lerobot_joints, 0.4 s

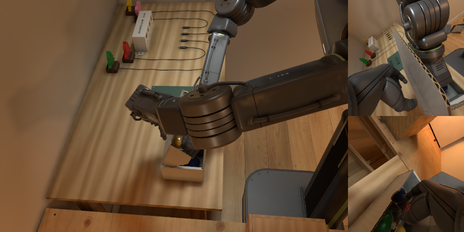R joints 55 8 -107 72 44 -33 -4, 442 71 69, 26 -19 -95, 7 98 -18, 12, tips 12 22 104, 13 57 105, 5 37 62, -8 34 55, -18 33 50. L joints 84 22 -122 71 121 -43 -51, 518 88 187, -12 25 -96, -6 96 26, 25, tips 12 -13 104, 12 -66 105, 5 -37 62, -8 -34 56, -18 -33 50. Torso joints 933. Base. Camera 344 646 983, 15 -61 -78, -99 -12 -10
{"right_j1.pos": 55.3, "right_j2.pos": 8.5, "right_j3.pos": -107.4, "right_j4.pos": 72.2, "right_j5.pos": 44.1, "right_j6.pos": -32.9, "right_j7.pos": -4.0, "right_grip.pos": 15, "right_thumb_x.pos": 12.5, "right_thumb_y.pos": 22.1, "right_thumb_z.pos": 104.4, "right_index_x.pos": 12.9, "right_index_y.pos": 56.7, "right_index_z.pos": 105.2, "right_middle_x.pos": 5.1, "right_middle_y.pos": 36.8, "right_middle_z.pos": 62.3, "right_ring_x.pos": -8.3, "right_ring_y.pos": 34.0, "right_ring_z.pos": 55.0, "right_little_x.pos": -18.2, "right_little_y.pos": 32.8, "right_little_z.pos": 49.6, "left_j1.pos": 83.7, "left_j2.pos": 21.6, "left_j3.pos": -122.3, "left_j4.pos": 70.7, "left_j5.pos": 121.4, "left_j6.pos": -43.2, "left_j7.pos": -51.4, "left_grip.pos": 32, "left_thumb_x.pos": 12.5, "left_thumb_y.pos": -13.1, "left_thumb_z.pos": 104.2, "left_index_x.pos": 12.1, "left_index_y.pos": -65.5, "left_index_z.pos": 104.9, "left_middle_x.pos": 5.3, "left_middle_y.pos": -36.8, "left_middle_z.pos": 62.5, "left_ring_x.pos": -7.9, "left_ring_y.pos": -33.9, "left_ring_z.pos": 55.7, "left_little_x.pos": -18.1, "left_little_y.pos": -33.0, "left_little_z.pos": 49.7, "t1.pos": 933.1, "forward.pos": 0.0, "left.pos": 0.0, "turn_left.pos": 0.0}

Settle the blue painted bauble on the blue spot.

{"right_j1.pos": 55.1, "right_j2.pos": 7.9, "right_j3.pos": -107.2, "right_j4.pos": 72.2, "right_j5.pos": 43.6, "right_j6.pos": -33.4, "right_j7.pos": -3.4, "right_grip.pos": 15, "right_thumb_x.pos": 12.4, "right_thumb_y.pos": 22.0, "right_thumb_z.pos": 104.7, "right_index_x.pos": 12.5, "right_index_y.pos": 56.3, "right_index_z.pos": 105.3, "right_middle_x.pos": 5.0, "right_middle_y.pos": 36.8, "right_middle_z.pos": 62.5, "right_ring_x.pos": -8.3, "right_ring_y.pos": 34.0, "right_ring_z.pos": 55.1, "right_little_x.pos": -18.0, "right_little_y.pos": 33.0, "right_little_z.pos": 49.2, "left_j1.pos": 83.7, "left_j2.pos": 21.6, "left_j3.pos": -122.3, "left_j4.pos": 70.7, "left_j5.pos": 121.4, "left_j6.pos": -43.2, "left_j7.pos": -51.4, "left_grip.pos": 31, "left_thumb_x.pos": 12.3, "left_thumb_y.pos": -12.7, "left_thumb_z.pos": 104.2, "left_index_x.pos": 12.1, "left_index_y.pos": -65.5, "left_index_z.pos": 104.9, "left_middle_x.pos": 5.2, "left_middle_y.pos": -36.8, "left_middle_z.pos": 62.6, "left_ring_x.pos": -8.0, "left_ring_y.pos": -33.9, "left_ring_z.pos": 55.9, "left_little_x.pos": -17.6, "left_little_y.pos": -32.8, "left_little_z.pos": 49.3, "t1.pos": 933.1, "forward.pos": 0.2, "left.pos": 0.1, "turn_left.pos": 0.0}
